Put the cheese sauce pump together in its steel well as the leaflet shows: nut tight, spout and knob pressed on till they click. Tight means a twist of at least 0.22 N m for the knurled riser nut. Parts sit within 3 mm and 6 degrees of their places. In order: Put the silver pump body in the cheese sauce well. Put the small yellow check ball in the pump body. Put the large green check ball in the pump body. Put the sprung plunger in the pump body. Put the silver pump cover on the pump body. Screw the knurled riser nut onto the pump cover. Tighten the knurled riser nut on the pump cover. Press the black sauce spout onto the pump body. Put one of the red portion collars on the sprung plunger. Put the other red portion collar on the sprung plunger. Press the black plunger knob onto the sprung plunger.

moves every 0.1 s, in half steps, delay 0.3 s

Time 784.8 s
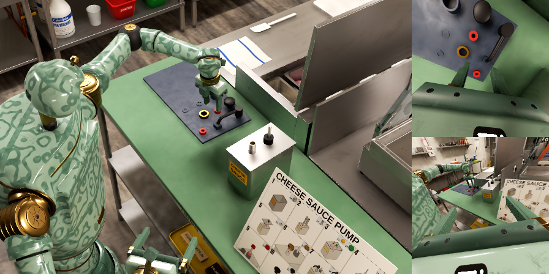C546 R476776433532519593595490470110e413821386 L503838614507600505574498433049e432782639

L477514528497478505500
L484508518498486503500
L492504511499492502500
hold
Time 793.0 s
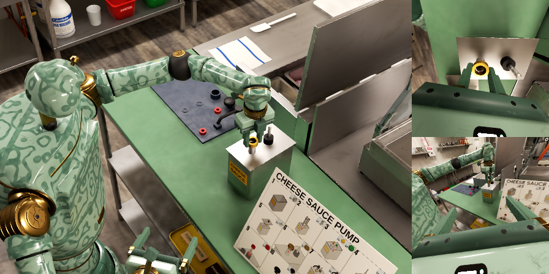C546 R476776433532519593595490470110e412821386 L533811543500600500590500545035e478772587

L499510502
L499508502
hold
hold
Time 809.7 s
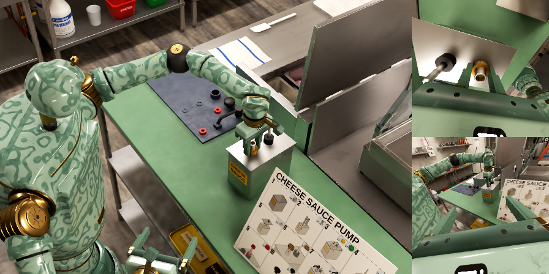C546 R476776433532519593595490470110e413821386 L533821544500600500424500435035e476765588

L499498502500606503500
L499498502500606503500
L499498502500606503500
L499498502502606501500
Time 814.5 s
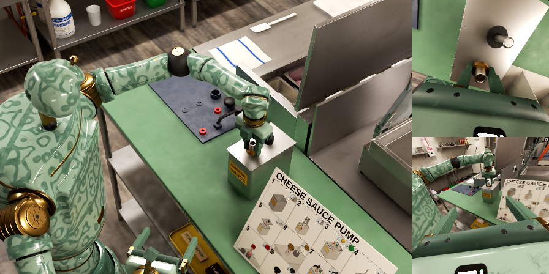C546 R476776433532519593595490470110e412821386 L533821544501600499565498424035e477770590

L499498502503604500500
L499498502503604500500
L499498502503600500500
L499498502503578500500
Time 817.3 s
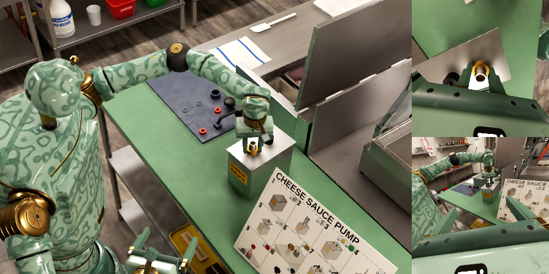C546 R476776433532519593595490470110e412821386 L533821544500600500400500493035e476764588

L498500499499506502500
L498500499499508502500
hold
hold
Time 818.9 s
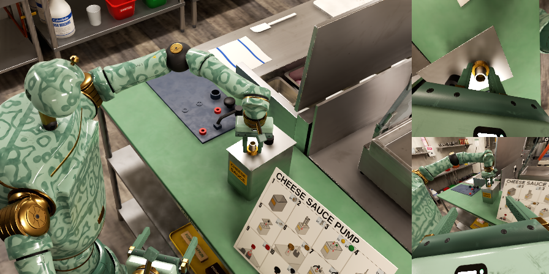C546 R476776433532519593595490470110e412821386 L533821544500600500400500505034e476764588

hold
L497498500500504500500
hold
L497498500500504500500
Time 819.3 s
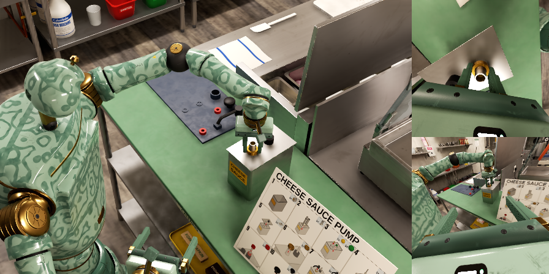C546 R476776433532519593595490470110e412821386 L533821544500600500400500507034e476764588

hold
hold
L498498499500504500500
L498498499500506500500
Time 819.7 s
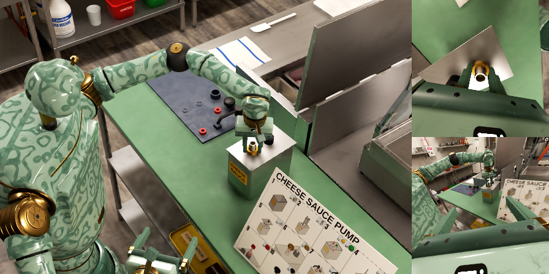C546 R476776433532519593595490470110e412821386 L533821544500600500400500508034e476764588

hold
hold
L497498500500504500500
L497498500500506500500
hold
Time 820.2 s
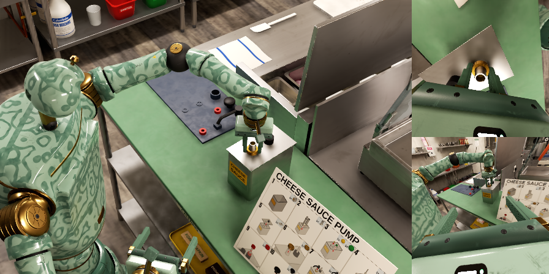C546 R476776433532519593595490470110e412821386 L533821544500600500400500510034e476764588

hold
L497498500500502500512
hold
hold
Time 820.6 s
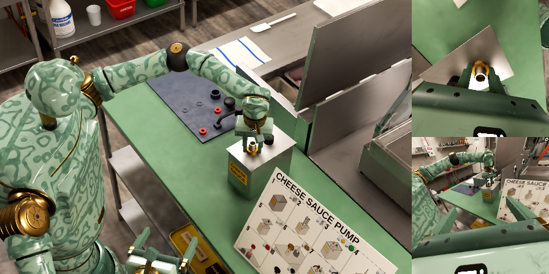C546 R476776433532519593595490470110e412821386 L533821544500600500401500511034e476764588

L500500500
hold
hold
hold
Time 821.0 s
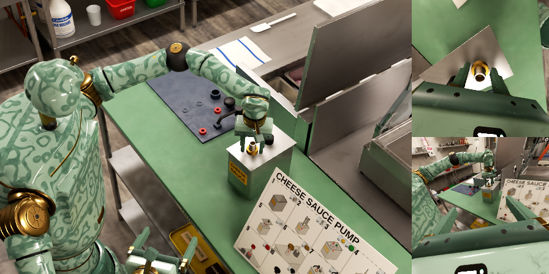C546 R476776433532519593595490470110e412821386 L533821544500600500401500512046e476764588

L497476500
L498456503500498500500
L488448516497488500500
L478452531493474500500
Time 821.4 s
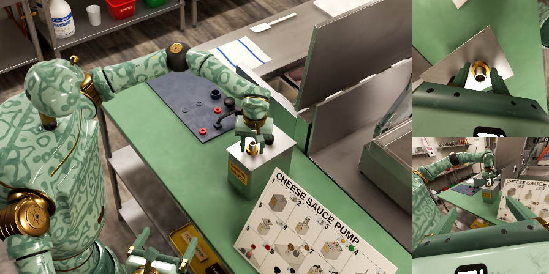C546 R476776433532519593595490470110e412821386 L533821544500600500401500512046e476764588

L479466537491466499500
L480480535492466497500
L480488532492464497500
L477488535492464497500
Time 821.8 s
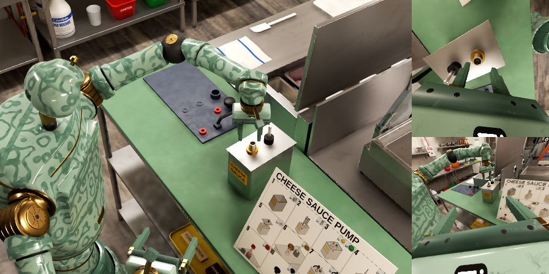C546 R476776433532519593595490470110e412821386 L531811547501600497400501502046e473759592

L474488540492464497500
L472490546492464497500
L472492549492464497500
L474496550492466497500
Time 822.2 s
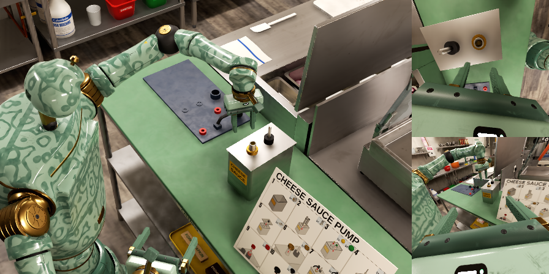C546 R476776433532519593595490470110e412821386 L526807556505599491404503472046e468759604

L478502555492466497500
L480510559492464497500
L484518564492464497500
L488526565492464497500
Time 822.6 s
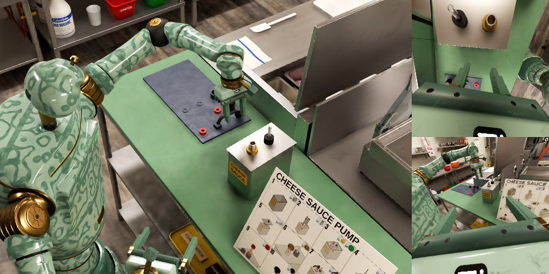C546 R476776433532519593595490470110e412821386 L520806567511599487415503447046e459762617

L493528559493466495500
L497526549497466493500
L501522540499464492500
L503520537499464492500
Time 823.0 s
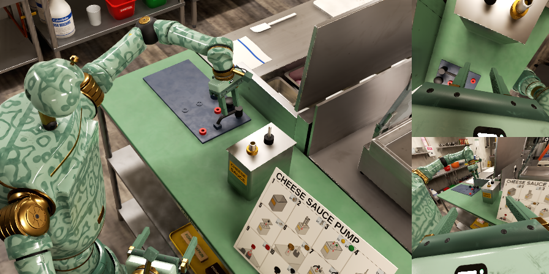C546 R476776433532519593595490470110e412821386 L517811581518597485434501425046e449767628

L503522537500466490500
L502524538500464490500
L502524538499464492500
L504526540499464492500
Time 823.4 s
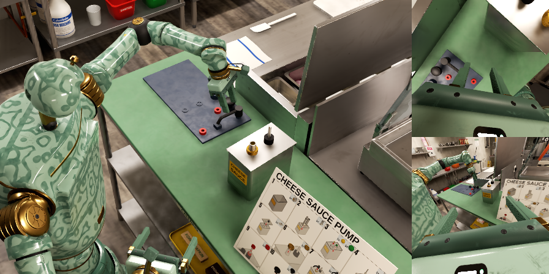C546 R476776433532519593595490470110e412821386 L517816590527596490457503410046e443772633

L504528540501466491500
L504528540500466490500
L505530541500464490500
L506532543499464492500
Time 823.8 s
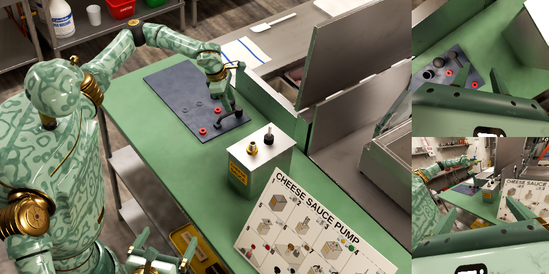C546 R476776433532519593595490470110e412821386 L518822599535594498483504401046e437776637

L506534543499464492500
L505536545500464490500
L506536543500466490500
L507534542499468492500
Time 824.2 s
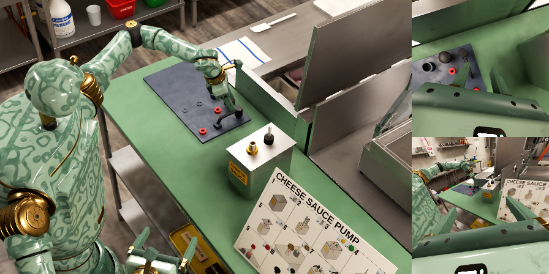C546 R476776433532519593595490470110e412821386 L519829608541591508511503401046e434779638

L507528535500474493500
L504520525501480496500
L501512516500488497500
L501506508500494497500
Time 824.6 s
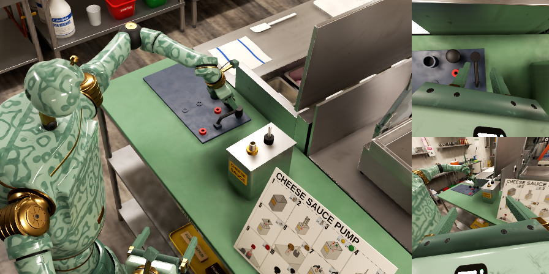C546 R476776433532519593595490470110e412821386 L521837617543589517534501406046e433781639

L499502504
hold
hold
hold
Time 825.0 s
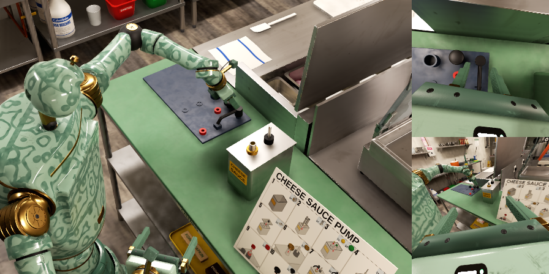C546 R476776433532519593595490470110e412821386 L522840621544587521544500410046e433781639

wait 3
L500500497
hold
L500500500
hold
hold
L507514505
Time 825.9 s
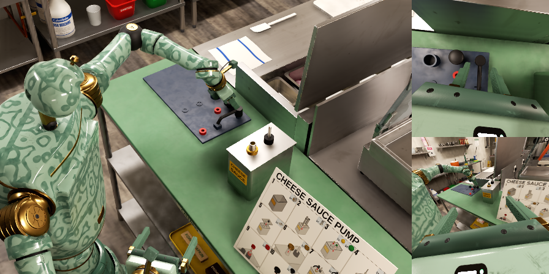C546 R476776433532519593595490470110e412821386 L522840621544587521544500410046e433782639

L514532508
L520544509e521502491
L522548513e525500489
L519540511e523504489
L514530508
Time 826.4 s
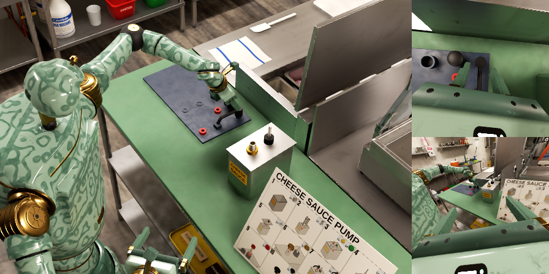C546 R476776433532519593595490470110e412821386 L523844622544587521544500410046e435782638

hold
L500502500
hold
L500500500
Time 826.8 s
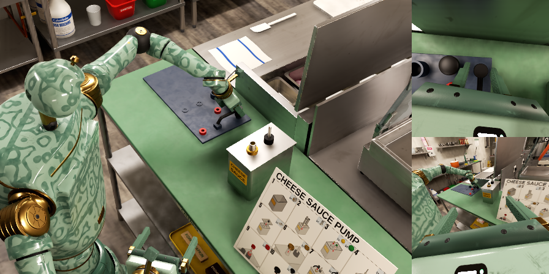C546 R476776433532519593595490470110e412821386 L528853624544587521544500410046e439783636

L500500500500500500460
L500498500500500500460
L500498500500500500460
hold
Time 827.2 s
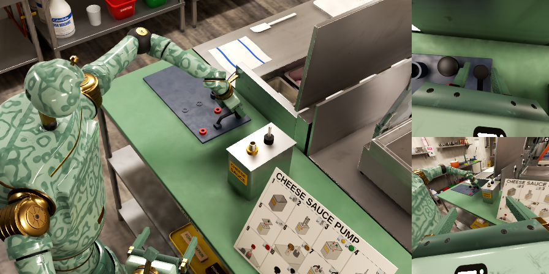C546 R476776433532519593595490470110e412821386 L528854624544587521544500410046e440783636

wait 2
L497480500
L497456498
L495434487500498500500
L490424473
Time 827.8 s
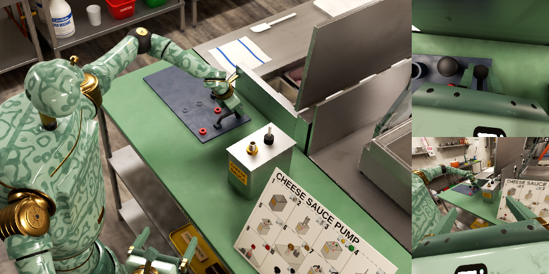C546 R476776433532519593595490470110e412821386 L528853624544587521544500410029e440783636

L482426450499498502500
L475434431
L472440421500498503500
L473444417500496503500
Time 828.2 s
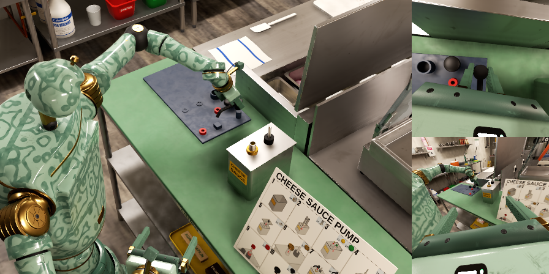C546 R476776433532519593595490470110e412821386 L527841621544587521544500410029e437780637

L474448415
L478450413499498502500e536470477
L486454409e548466468
L493458407499498502500e552466458
